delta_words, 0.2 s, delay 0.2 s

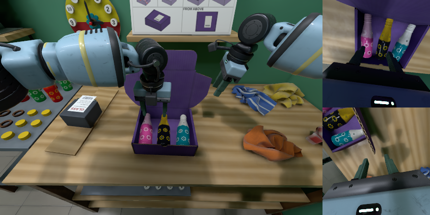R 217 277 404, -18 98 9, 21 -5 98, 46. L -25 327 323, 1 100 3, 100 0 -9, 62. Base. Head 0 43. Camera 1249, 0 68 73, 100 0 0

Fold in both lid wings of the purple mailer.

R up 1 tipaway 0 L left 101 up 26 away 4 tipaway 4 cw 8 tipright 2 close 49 B500500500 E499500
